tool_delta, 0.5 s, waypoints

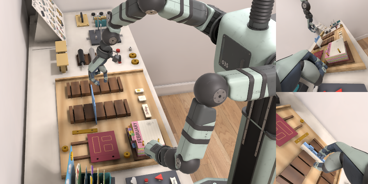R -146 903 1263, 26 96 0, -96 26 -13, 18, tips 13 24 105, 20 54 106, 6 55 105, -8 34 55. L 70 986 930, 5 92 38, 68 25 -69, 0, tips 18 -37 68, 14 -41 105, 5 -36 63, -8 -34 56. Base. Camera 1087, 0 60 80, 100 -1 0

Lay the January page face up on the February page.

R448543510466506490501t500500500i500500500m500500500 L500500500t501500500i499500500m500500500r500500499 B500500500
